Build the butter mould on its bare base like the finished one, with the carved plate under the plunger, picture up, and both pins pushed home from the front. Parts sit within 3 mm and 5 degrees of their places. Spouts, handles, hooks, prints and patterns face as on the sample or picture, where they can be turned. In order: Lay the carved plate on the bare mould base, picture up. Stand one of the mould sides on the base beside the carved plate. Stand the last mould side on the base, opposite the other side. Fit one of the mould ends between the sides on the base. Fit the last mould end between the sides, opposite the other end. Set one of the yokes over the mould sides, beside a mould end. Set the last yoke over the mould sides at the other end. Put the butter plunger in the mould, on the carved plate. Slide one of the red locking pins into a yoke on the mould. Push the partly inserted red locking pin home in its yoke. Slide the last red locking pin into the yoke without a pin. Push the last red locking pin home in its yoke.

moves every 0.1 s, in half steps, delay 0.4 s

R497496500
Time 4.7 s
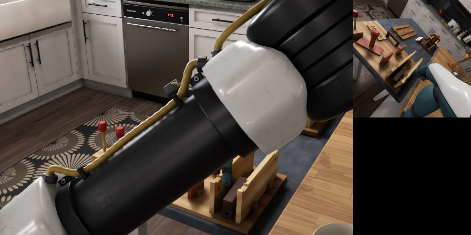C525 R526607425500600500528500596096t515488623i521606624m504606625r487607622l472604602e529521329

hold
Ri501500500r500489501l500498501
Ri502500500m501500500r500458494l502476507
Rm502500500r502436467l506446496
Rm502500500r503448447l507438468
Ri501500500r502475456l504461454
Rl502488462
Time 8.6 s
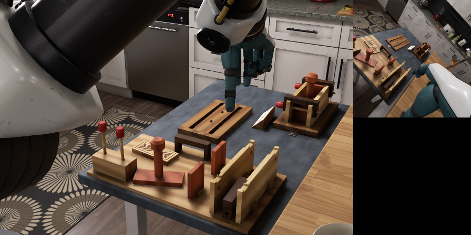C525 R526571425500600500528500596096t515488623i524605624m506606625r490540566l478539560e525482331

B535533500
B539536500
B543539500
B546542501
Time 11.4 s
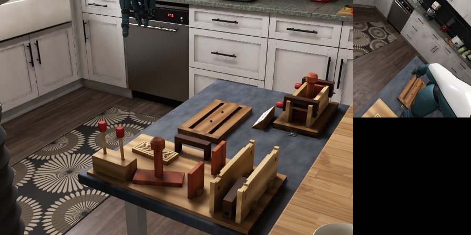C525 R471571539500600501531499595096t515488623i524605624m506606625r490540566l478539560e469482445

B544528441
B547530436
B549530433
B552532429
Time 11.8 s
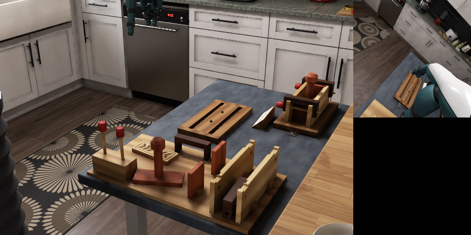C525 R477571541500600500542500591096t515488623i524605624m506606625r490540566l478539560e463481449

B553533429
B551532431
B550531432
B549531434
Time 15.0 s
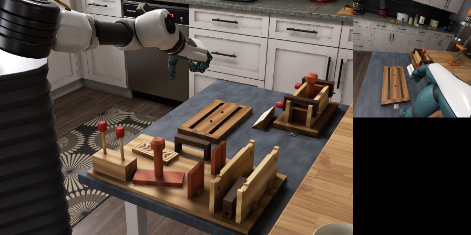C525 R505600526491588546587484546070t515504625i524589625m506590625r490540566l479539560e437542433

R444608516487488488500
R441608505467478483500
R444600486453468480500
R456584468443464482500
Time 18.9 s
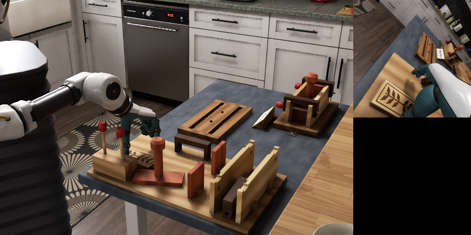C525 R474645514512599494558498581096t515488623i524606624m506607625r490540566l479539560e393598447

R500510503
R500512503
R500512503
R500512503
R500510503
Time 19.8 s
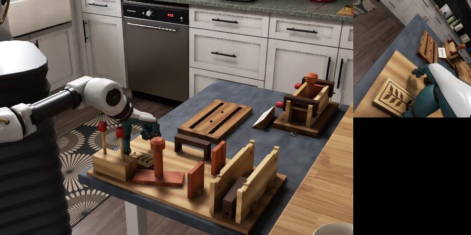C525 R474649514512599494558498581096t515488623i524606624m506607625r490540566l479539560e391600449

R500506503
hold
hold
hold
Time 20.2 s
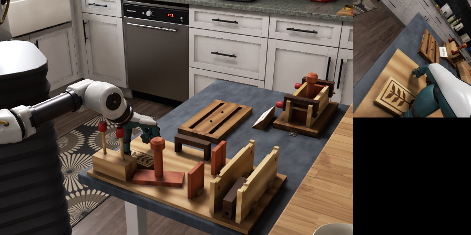C525 R474651513512599494558498581096t515488623i524606624m506607625r490540566l479539560e390601451

R502498504t500509501i500495501m500495500
hold
R504498507t500508501i500494501m500495500
R506498508t500506500i500495500m500495500
R506498511t500506500i500495500m500495500
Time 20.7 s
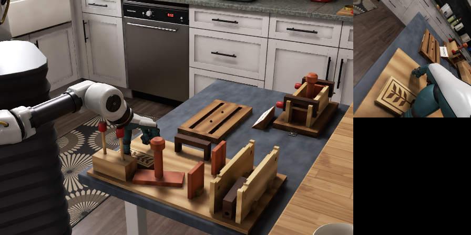C525 R474652514512599494558498581096t515488623i524606624m506607625r490540566l479539560e390602451

R505500510500500503500t500506500i500496500m500495500
R506498508503500506500t500507500i500496500m500495500
R507496507504498507500t500507500i500496500m500495500
R507496504506498508500t500507500i500496500m500495500
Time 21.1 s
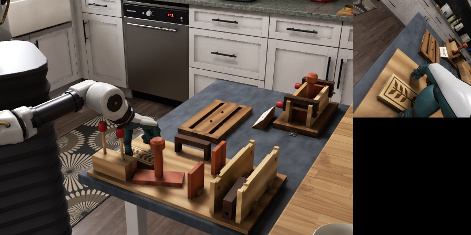C525 R475652514512599494558498581085t515499624i524597626m506600625r490540566l479539560e390603453

R506498503507500510500t500506500i500496500m500495500
R504498501507500510500t500505500i500496500m500495500
R503498503506500508500t500505500i500496500m500495500
R503498503504500507500t500504500i500496500m500495500
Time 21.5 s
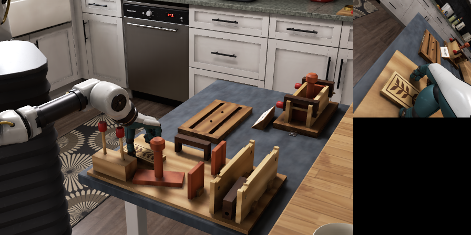C525 R475652516508600496558498581072t515506624i523592626m506593625r490540566l479539560e392603453

Rt500504500i500496500m500495500
Rt500504500i500496500m500495500
Ri500495500m501495500
Rt500503500i500495500m501495500
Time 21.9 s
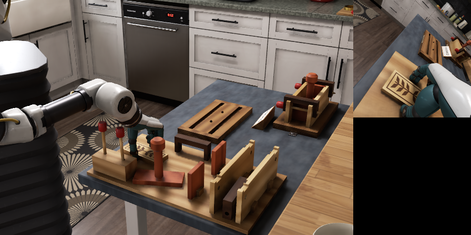C525 R476652516502600500558498581061t515512624i523587626m506587625r490540566l479539560e397600450

Rt500503500i500495500m500495500
Rt499500500i501500500m500499500
Rt500506499i500498499m500498499r500500499l500500499
Rt501512499i500496500m500496499r500500497l501500497
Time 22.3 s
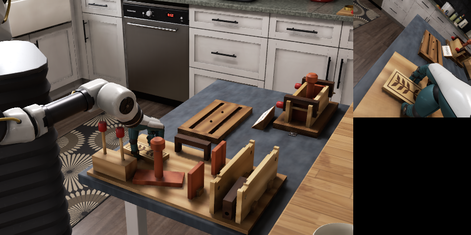C525 R476652516501600501558498581052t515515624i523582626m506582625r490540566l479539560e398600449

Rt501515498i499494499m500494498
Rm500493499r500500497
R500492503t501514498i499492499m500491498r500500497l501500497
R500484503
R506464503500502500500r500500497
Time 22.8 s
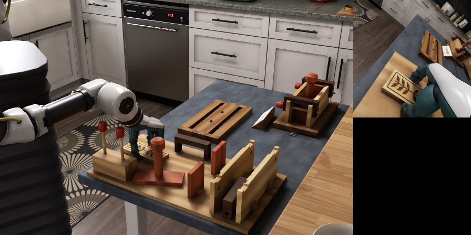C525 R476652516501600501558498581050t515516624i524581625m507580625r490540565l479539559e398600449

R514438502500508500500m499492499r500500497l500500498
R534420502500518500500
R558420499500532497500
R579434503498544496500r500501498l500501498
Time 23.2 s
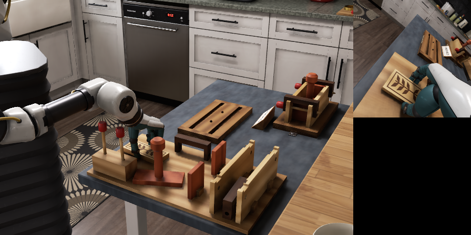C525 R476651516501600501558498581049t515517624i524580625m507580625r490540562l479539555e398599448

R591454505498554496500
R591472511500560497500
R588484517501562499500r500501499l500501499
R583490525503564500500
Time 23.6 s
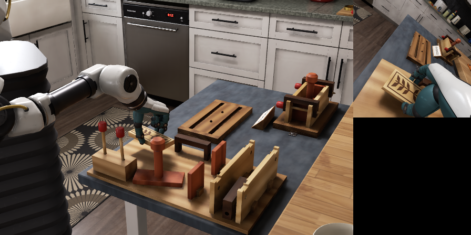C525 R482638515502600501567498574048t515517624i523580625m506580625r490539559l479539553e406592443

R576498538503562503500
R571508556502562504500r499501499l500501500
R569516575502562504500
R564520595500560506500
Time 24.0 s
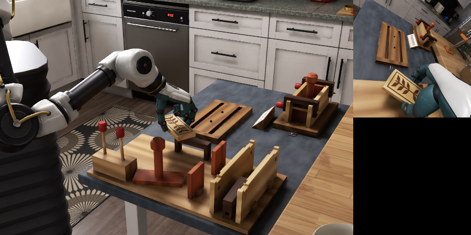C525 R500632516504600500590496544048t515517624i523580625m506580625r490540557l479540551e412607464

R559522613500556506500r500502499
R552518623499550504500
R544516629497544503500
R536508629497538500500
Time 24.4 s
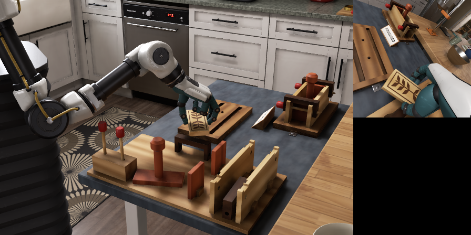C525 R514633526501600502600499503048t515517624i523580625m506580625r490542556l478542551e420614497

R528502622496532499500
R521506604496524496500
R514522579496518496500
R506538549498510496500
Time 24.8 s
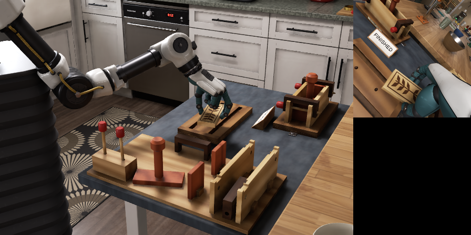C525 R525637548498600502595502468048t515517624i523580625m506579625r490543556l478542551e429606527

R501540525500506497500
R497530509
hold
R497500500
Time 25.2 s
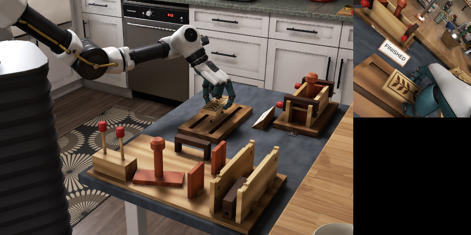C525 R530640568500600499588500452048t515517624i523580625m506579625r490543556l478542551e437592544

hold
hold
hold
hold
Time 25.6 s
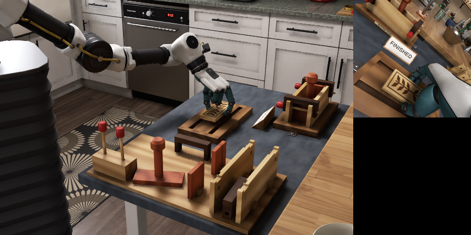C525 R531646571501600499586499450048t515517624i523580625m506579625r490543556l478542551e439589546

R496494499
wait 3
R497498500
R497500500499498501500
R497504500497498503500t500515498
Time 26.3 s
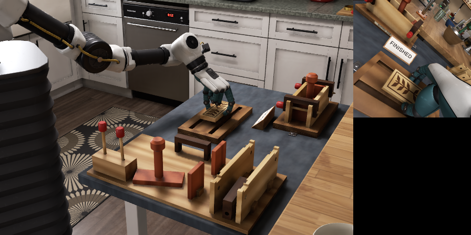C525 R531646571501600499586499450048t515517624i523580625m506579625r490543556l478542551e438590545

R497506500497498503500
R497506500
R497506500
R497506500
R497508500
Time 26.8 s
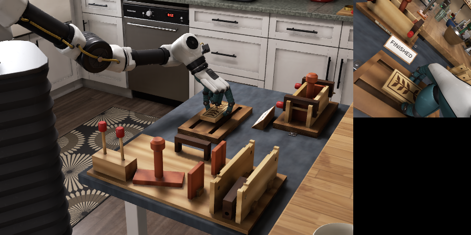C525 R530647571500600498587499450048t515517624i523580625m506579625r490543556l478542551e439589545

R497506500
hold
hold
R497500500t500511498i500495500m501494499
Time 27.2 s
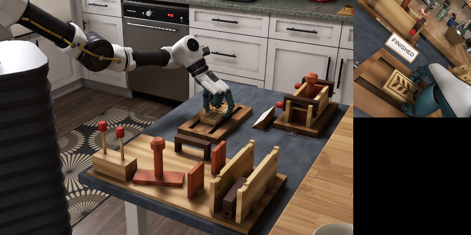C525 R530649571499600497587500451048t515517624i523580625m506580625r490543556l478542551e439588546

Rt500504500i500498500m500498500
R497498500t500499500i500501500m500501500
Rt500497500i500503500m499503500
Rt500495500i500505500m500505500
Rt500491500i500508500m500508500r500498504l501498502
Rt500493500i500504500m500505500l501497503
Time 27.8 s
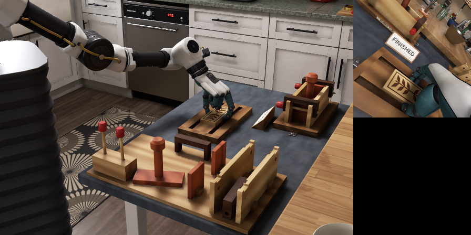C525 R530650571499600497587499451050t515516624i524580625m506580626r490543556l478542551e440588546

Rm500502500r500498507l501498506
Rt500495500r500500504l500499503
Rr500500503l500500502
R496496502t500494500r500500502l500500502
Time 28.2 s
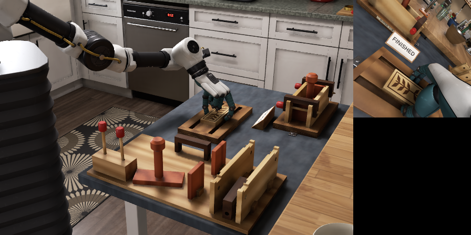C525 R531650571499600497587500451061t515511625i524587625m506586626r490542557l478541552e440588546

R496486502r500500502
R496476502t500494499r500500502
R497466500t500501500r500500502l501500502
R497468500
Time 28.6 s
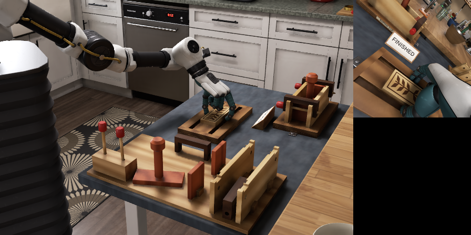C525 R531650571499600497587500451063t515510625i524587625m506587626r490541563l478539556e440588546

R497476500r500499501
Rt500502500
hold
hold
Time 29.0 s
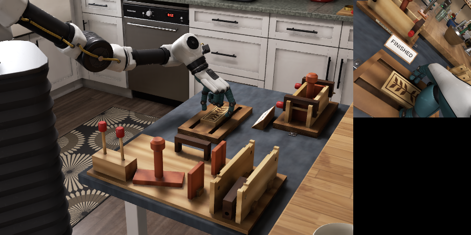C525 R530646571499600497587500451068t515504624i524587625m506587626r490541565l479539559e439589546

R499488501t500510500i500487500m500488500
R499474501t500511500
R499448499t500511500i500488500m500488500
R498426493t500503500
R501420476504500498500t500503500
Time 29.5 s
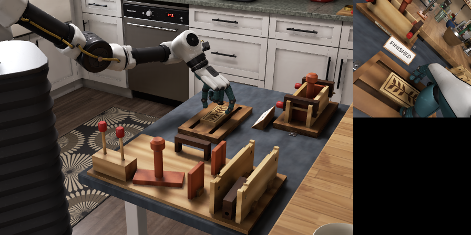C525 R530644571499600497587500451065t515507624i524587625m506587626r490540566l479539559e438589546

R503430453506500497500t500503500
R509456418510500495500t500502499i500498500m500498499
R512478391512502493500t500507499i500496500m500496499r500500498l500501498
R514494371517502491500t500501500i501500500m501500500r500500501l500501500
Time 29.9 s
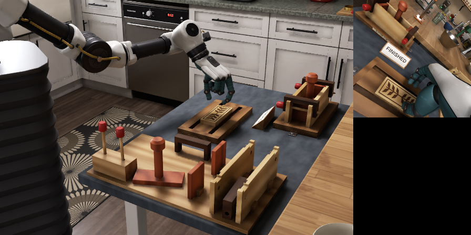C525 R531634570499600498587500451041t515518625i524573625m506573626r490540566l479539559e438589546

R515496366518502489500i500501500r500500501l500500501
R517496365518500489500m500502500r500500501
R517496365515502490500
R515496364515502490500
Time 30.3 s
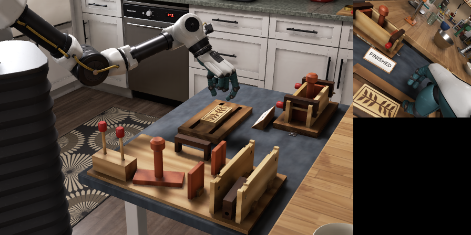C525 R533627554503600505587500450033t515522624i524570625m506571625r490540565l479539559e437596537

R514496365517502491500
R514496365518500489500
R515496364518502489500
R515498364518502489500
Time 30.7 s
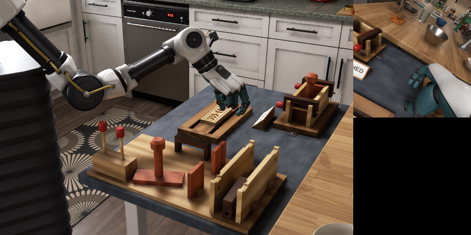C525 R537627527510598517586500449036t515521624i524572625m506572625r490540566l479539560e437605513

R515498364518502489500
R517498365517500488500
R515496369515502490500
R514496385514502491500
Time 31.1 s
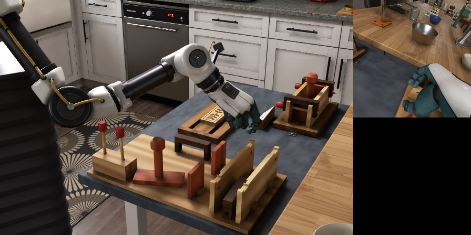C525 R541627501516595528586500449036t515521624i524572625m506572625r490540566l479539560e436603483

R511496406512502493500
R505496439
R502496469503500497500
R501496490501500499500
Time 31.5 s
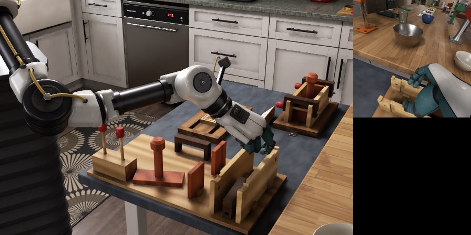C525 R545627476523589538586500448036t515521624i524572625m506572625r490540566l479539560e433591455

R499498499
hold
hold
hold
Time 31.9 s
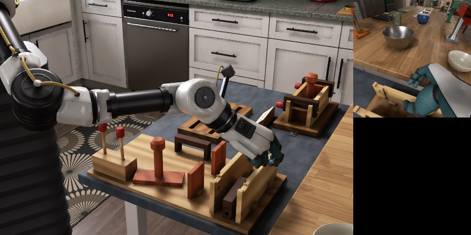C525 R547627465525587543586500448036t515521624i524572625m506572625r490540566l479539560e432582446

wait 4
R499502504t500505500i500495500m500496500
R499508504
R499518504t500505500i500495500m500496500
R497526503t500505500i500495500m500496500
R497534503t500504500i500495500m500496500
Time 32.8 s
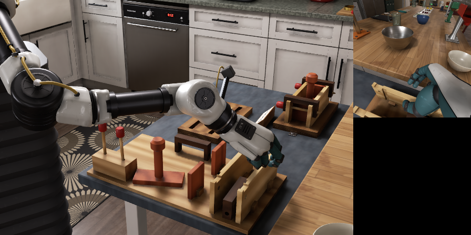C525 R547627465526587543585501448036t515521624i524572625m506572625r490540566l479539560e432582446

R497534503t500504500i500495500m500496500
R499524501t500504500i500495500m500496500
R499514501t500504500i500495500m500496500
Rt500504500i500495500m500496500
